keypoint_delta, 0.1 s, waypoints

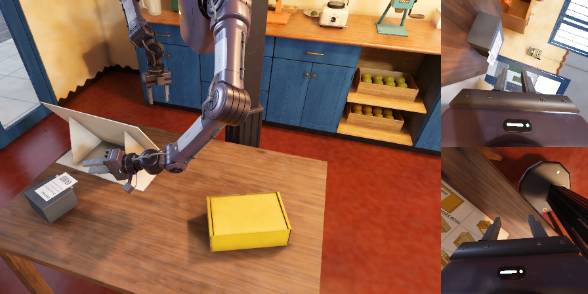R -265 681 1156, -1 99 -17, 85 10 52, 60. L -416 673 717, -99 14 4, -15 -97 -21, 28. Base. Camera 844, 0 63 77, 100 -1 0

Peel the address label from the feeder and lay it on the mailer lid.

R500500499501500500501500500 L500499500501502498502502498 B500496479
